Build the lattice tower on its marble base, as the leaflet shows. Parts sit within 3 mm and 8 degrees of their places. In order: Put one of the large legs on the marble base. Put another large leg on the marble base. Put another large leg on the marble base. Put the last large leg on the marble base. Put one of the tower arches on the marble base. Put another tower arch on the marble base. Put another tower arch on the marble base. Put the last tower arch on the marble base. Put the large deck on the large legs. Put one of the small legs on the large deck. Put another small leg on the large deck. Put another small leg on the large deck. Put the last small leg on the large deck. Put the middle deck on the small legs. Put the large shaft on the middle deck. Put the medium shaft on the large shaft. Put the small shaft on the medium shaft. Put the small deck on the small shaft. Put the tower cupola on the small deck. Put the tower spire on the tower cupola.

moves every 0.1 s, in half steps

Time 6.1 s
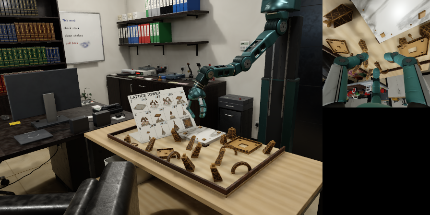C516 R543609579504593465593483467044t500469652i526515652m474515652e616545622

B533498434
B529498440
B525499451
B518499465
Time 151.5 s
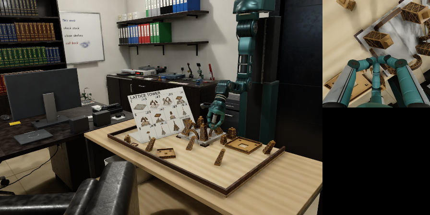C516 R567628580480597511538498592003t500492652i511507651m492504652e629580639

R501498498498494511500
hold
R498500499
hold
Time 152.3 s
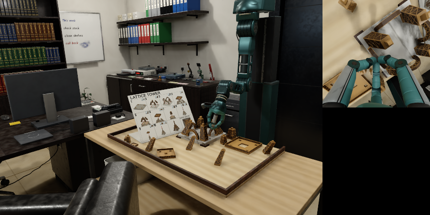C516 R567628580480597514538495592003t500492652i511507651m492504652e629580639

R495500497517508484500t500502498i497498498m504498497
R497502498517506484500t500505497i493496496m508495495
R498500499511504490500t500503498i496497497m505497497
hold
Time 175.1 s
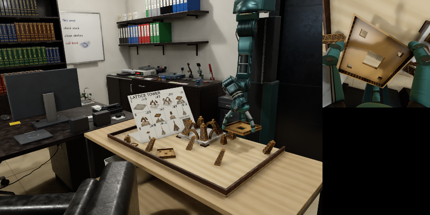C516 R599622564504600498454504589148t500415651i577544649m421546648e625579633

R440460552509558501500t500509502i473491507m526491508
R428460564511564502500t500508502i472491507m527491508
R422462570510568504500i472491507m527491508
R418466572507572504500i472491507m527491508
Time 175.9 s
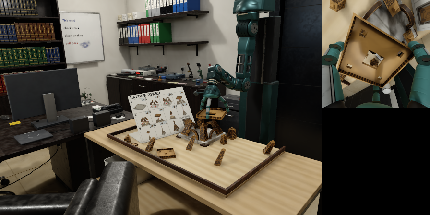C516 R566610593503600501553497585148t500414650i576544649m421546648e625580638

R438500558499556506500i472492507m527491508
R452514548500542504500i472492507m527492508
R466528533500528504500i472492507m527492508
R480534521501518503500t500507502i472492507m527492508
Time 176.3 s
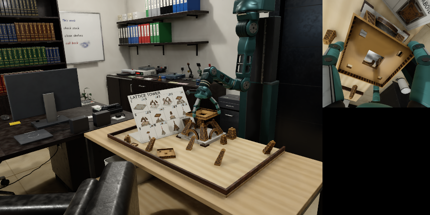C516 R557614602501600499575500566148t500414650i576544649m421546648e626580639

R492528509501508503500i472492507m527492508
R498518503t500506502i471492507m527492508
Ri471492507m527492508
Ri471492507m528492508
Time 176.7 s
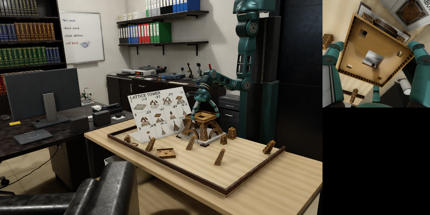C516 R556617603500600499576500565148t500414650i576544649m421546648e627580640

Ri471492507m528492508
Ri471492507m528492508
Rt500506502i471492507m528492508
Ri471493507m528492508
Rt500505502i471493507m528492508
Ri471493507m528492508
R500502500i470493507m528492508
R502504501i470493507m528492508
R503508499i470493507m528492508
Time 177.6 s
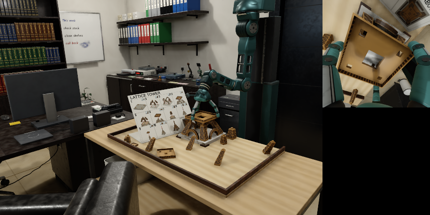C516 R556617603500600499576500565148t500413650i576544649m421546648e628580640

R503510499i470493507m528492508
R502512501501500498500i470493507m529492508
R500510500i470493507m529492508
R500508500i470493507m529492508
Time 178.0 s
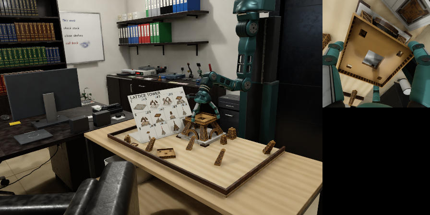C516 R557620603501600500576499565148t500413650i576544649m421546648e628580640

R500508500i470493507m529493508
R502510501i470493507m529493508
R500512500i470493507m529493508
R500510500i470492507m529493508
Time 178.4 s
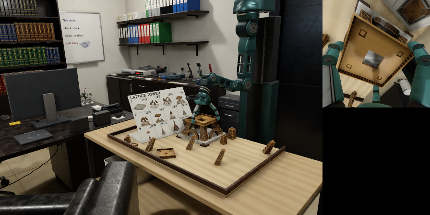C516 R557622603501600500576499565148t500413650i576544649m421546648e629580640

R500510500i470492507m529493508
R500508500i470492507m529493508
Ri470492507m529493508
Ri470492507m530493508
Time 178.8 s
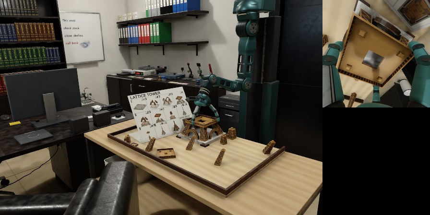C516 R556624603501600500576500565148t500413650i576544649m421546648e629580640

Ri470492507m530493508
Ri470492507m530493508
Ri470492507m530493508
Ri470492507m530493508
Ri470492507m530493508
Ri470492507m530493508
R500500500t500503501i484495505m515495506
Rt500501500i499500501m501500501
Rt500499499i501500499m499500499
Rt500498499i501501499m499500499
Rt500497499i501501499m499501499
Rt500497498i502501498m498501498
Rt500491495i506504495m493504495
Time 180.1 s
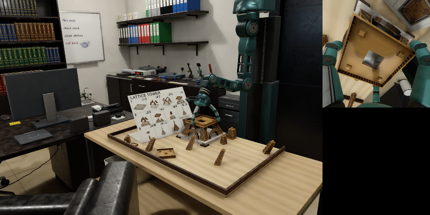C516 R556624603501600500576500565148t500409648i580546647m418547645e629580640

Rt500492495i507504495m493504495
Rt500493496i505503497m496502497
Rm499500500
R500498500m502499501
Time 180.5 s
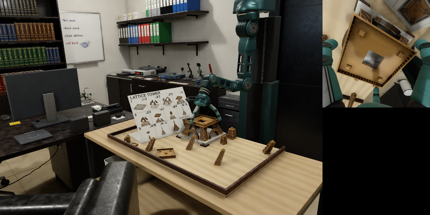C516 R556624603501600500576500565148t500401643i586549643m413550642e629580640

R500492500
R500482500
R500472500
R500470500
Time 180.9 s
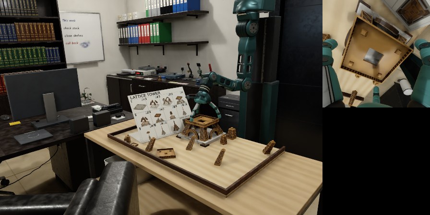C516 R556619603500600500576500565148t500401643i586549643m415549643e628580640

R500476500
R500486500
R500494500
R500498500
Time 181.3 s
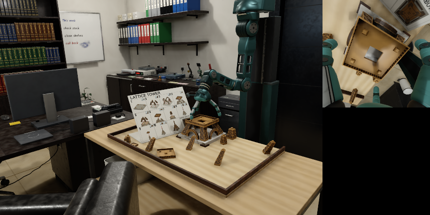C516 R556617603501600500576500565148t500401643i586549643m415549643e627580640

hold
hold
R500492500t500505504i496498504m503498503
R499482497t500510507i491495507m508496506
R499466490499496502500t500512508i489494508m509495508
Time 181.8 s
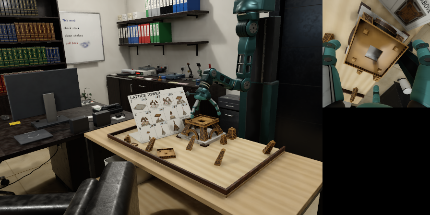C516 R556614603500600500576500565148t500407648i581547647m419547646e627580639

R503458480499488502500t500511506i488493506m509495507
R507460462501478503500t500509504i489494504m510494505
R511466444504470505500t500507502i490494502m512493503
R517476423504458509500t500505500i491495500m511494501
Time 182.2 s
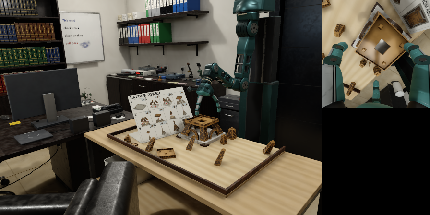C516 R558606593497600501563501578142t500419653i568539653m431540653e622579636

R520484407503450511500t500505500i489494500m510494500
R522492396503444514500t500505500i490494500m510494500
R525498391504444517500t500508500i489494500m510494500
R526506389503444518500t500509500i489494500m510494500
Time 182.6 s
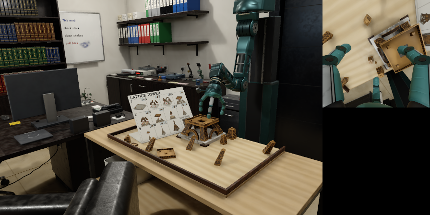C516 R563605571485599501526503597118t500427653i555532652m444533653e618578630

R526510389503446518500t500509500i489494500m510494500
R526514389503448518500t500509500i489494500m510494500
R526516389502450520500t500509500i489494500m510494500
R525522391504452521500t500509500i489494500m510494500
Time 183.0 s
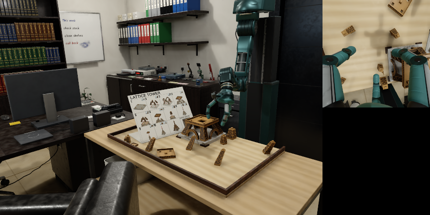C516 R568608546471596496487500599092t500438653i542524652m455526653e616576620

R524526393504456521500t500509500i490494500m510494500
R520532395503458523500t500510500i490494500m510494500
R514536401503460523500t500510500i490494500m510494500
R507540420502466520500t500510500i490494500m511494500
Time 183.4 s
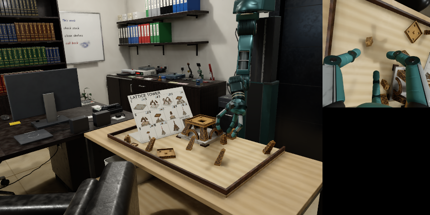C516 R572615524458590488458492590066t500450653i531518652m467519653e615572608

R500542439502474515500t500512500i490495500m511494500
R490544463501484510500t500512500i496498500m509495500
R485540479500492507500t500513500i496498500m505497500
R486530492t500513500m503498500
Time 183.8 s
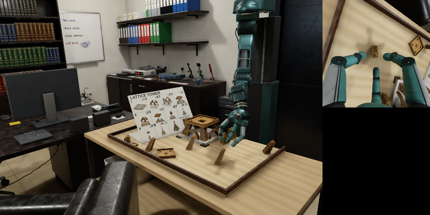C516 R570623517453587485450487585043t500465653i524514652m476514653e614568601

R490518496t500502499i497498499m503498499
R494510501t500506497i490494496m510494496
R499504502t500505500i499500500m501500500
Rt500507499i496497498m505497498
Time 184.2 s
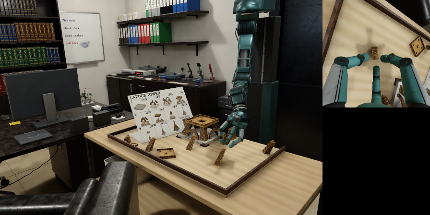C516 R569625516453587485450487585030t500472652i519511651m482511651e613568601

Rt500510497i491495496m509495496
Rt500500501i504502501m496502501
hold
hold
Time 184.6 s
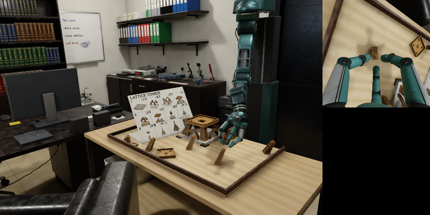C516 R569625516453587485450487586031t500474652i520512651m480512651e613568601

Ri504502502
hold
R498504499500498500500
R497510498
R493518496
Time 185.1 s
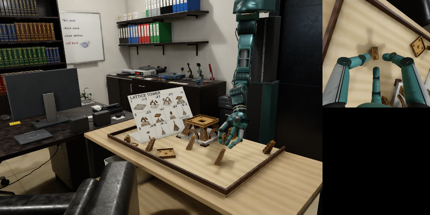C516 R569626516453587484449487585035t500474653i523513653m478513652e613567600

R489526495
R484534495501498498500
R483538494
R483536494
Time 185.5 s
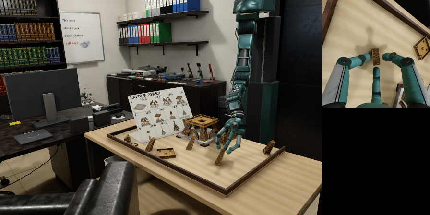C516 R566633515454587485448487585035t500474653i523513653m478513652e610565597

R486528496
R490518496
R494512499
R498506499
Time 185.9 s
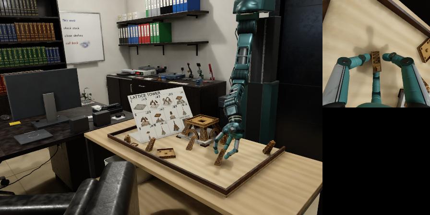C516 R563638514454587485448487585035t500474653i523513653m478513652e608561594

hold
hold
hold
Rt500506500i495497500m504498501
hold
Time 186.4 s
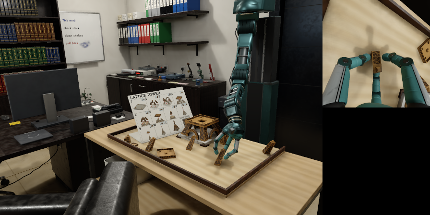C516 R563638514454587485448487585031t500476653i521512653m479512653e608561593

Rt500506500i495497500m504498500
Rt500506500i495497500m505497500
Rt500506500i495497500m505497500
Rt500501500i499499500m505497500
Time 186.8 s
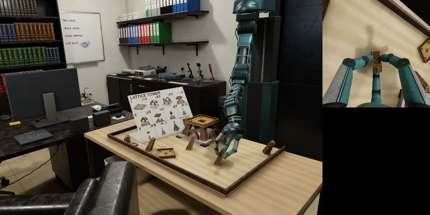C516 R563638514454587484448487585022t500482654i517510654m483510654e608561593

Rt500505498i494496497m505497497
Rt500511494i486492492m512493492
Rt500513493i483490490m515492491
Rt500512494
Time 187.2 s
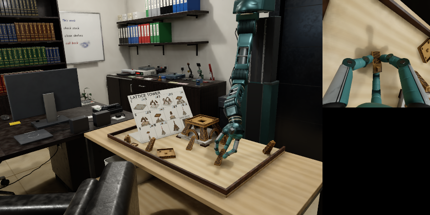C516 R563638514454587485448487585019t500483652i517510653m484509652e608561593

R498496499
R498492499m513493493
R500486500
R502482501
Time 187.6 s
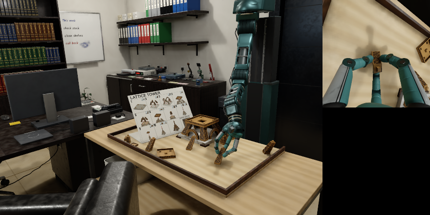C516 R563636514454587485448487585019t500483652i517510653m484509652e608562594

R500476500
R500476500
R499480502
R499484502
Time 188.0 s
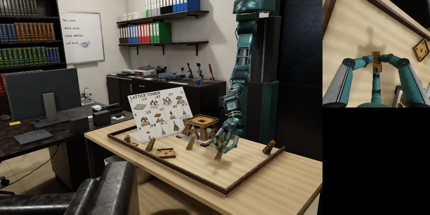C516 R563632514454587485448487585019t500483652i517510653m484509652e609563596

R500490500
hold
hold
R500490500
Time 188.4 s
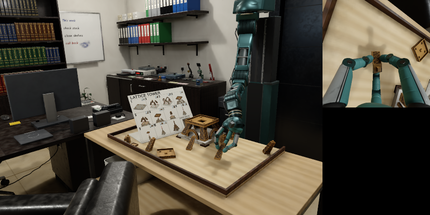C516 R563631514454587485448487585019t500483652i517510653m484509652e609564596

R498480499
R498468503
R495458511
R489450529501502498500
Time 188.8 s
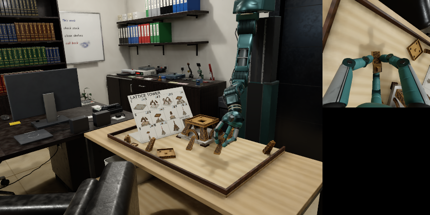C516 R563623516454587484448487585019t500483652i517510653m484509652e610565598

R485446547502504497500
R479444569502506497500i483489490m515493492
R472446591502508497500t500513494i481488489m517492491
R471450604504508498500t500515493i479487487m518491490
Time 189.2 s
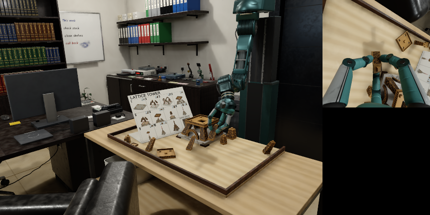C516 R558611532455589487452488587019t500483652i517510653m485509652e610570608

R473456610504508498500t500516492i478487486m519491489
R472462612503508499500i478487486m519491489
R470464613503510499500i478487486m519491489
R472468614502510501500i479487487m519491489
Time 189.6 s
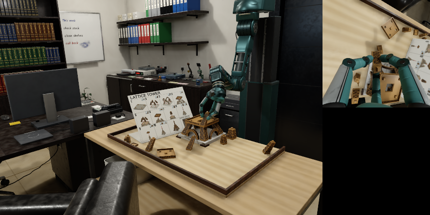C516 R552603557455589491457487589019t500483652i516509652m485509652e612575620

R474474615502512501500i479487487m519491490
R475478618502514501500i479487487m519491490
R476482616501516503500i479487487m519491490
R476488612500516504500i479487486m519491489
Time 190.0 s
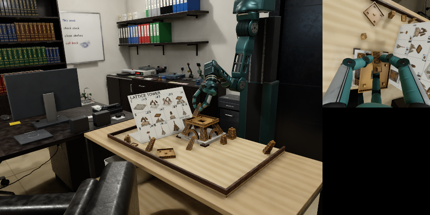C516 R547598582453588495466487593019t500483652i516509653m485509652e615578630

R479496602501516506500i479487486m519491489
R484510584501516506500i479487486m519491489
R488522565501514503500i479487487m519491489
R492534544501510503500t501513494i482488490m516493492
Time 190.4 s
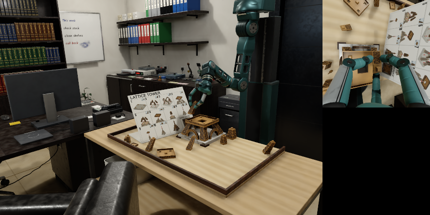C516 R543601599451587500477487596019t500483652i516509652m485509652e621579637

R495540527501506503500t501511495i485490492m513495494
R499536513t501511495i484490491m513495494
R501526506t501511495i484489491m514495494
Rt501511495i484489491m514495494
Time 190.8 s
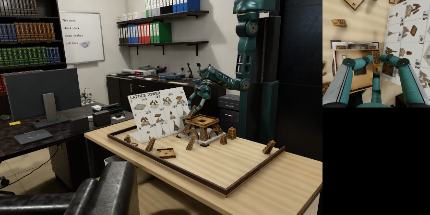C516 R543608602450587501478486597019t500483652i517510653m484509652e625580639

R500504500t501511495i484489490m514495493
R500500500t501511495i484489491m514495493
Rt501511495i484489490m514495493
Rt501511495i484489490m514495493
Rt501511495i484489490m514495493
Rt501511495i484489490m514495493
Rt501511495i484489491m514495494
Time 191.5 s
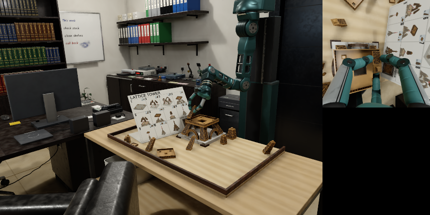C516 R543608602450587501478486597019t500483652i517510652m485509652e626580639

Rt501511495i484489491m514495494
R501502498t501511495i483489491m514495494
R503506499503502499500t501511495i483489490m514495493
R503510499t501511495i483489490m514495493
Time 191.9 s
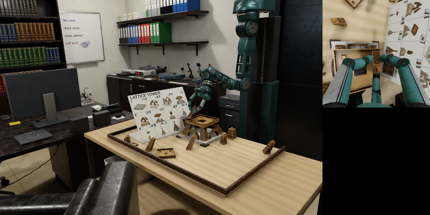C516 R543609602450587502479485597019t500483652i517510652m484509652e626580639

R503512499t501511495i483489490m514495493
R502512501t501511495i483489490m514496493
R500510500t501511495i483489490m513496493
R500508500t501511495i483489490m513496494
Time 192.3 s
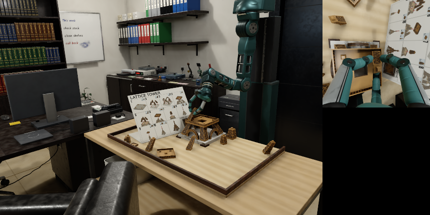C516 R544611602450587503479485597019t500483652i517510652m484509652e627580640

R500508500t501511495i483489490m513496494
R500508500t501511495i483489490m513496494
R500508500t501511495i483488490m513496494
Rt501511495i483488490m513496494
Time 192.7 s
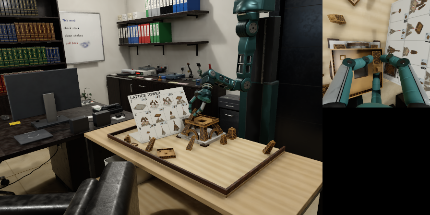C516 R544613602450587503479485597019t500483652i517510652m484509652e627580640

Rt501511495i483488490m513496494
Rt501511495i483488490m513496494
Rt501511495i483488490m513496494
Rt501511495i483488490m513496494
Rt501511495i483488490m513496494
Rt501511495i483488489m513496494
Rt501511495i483488489m513496494
Rt501508497i487491493m510497496
Rt500503499i495497498m503499499
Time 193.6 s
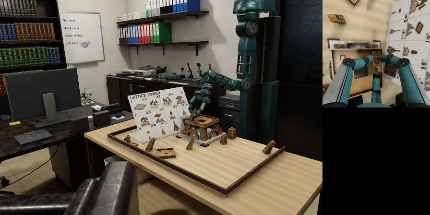C516 R544613602450587503479485597019t500483652i516510652m484509652e627580640

Rt500499500i501500500m499500500
R500500500i501501500m499501500
Rt500498500i501501500m499501500
Rt500498500i502501500m498501500
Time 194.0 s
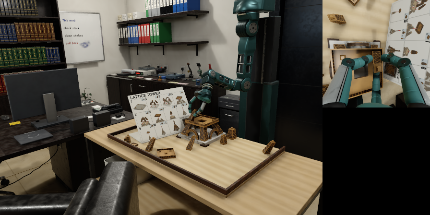C516 R544613602450587503479485597024t500481653i519511653m483510652e627580640

Rt500493500i504503500m495503500
Rt500492500i506503500m494504500
Ri504502500
hold
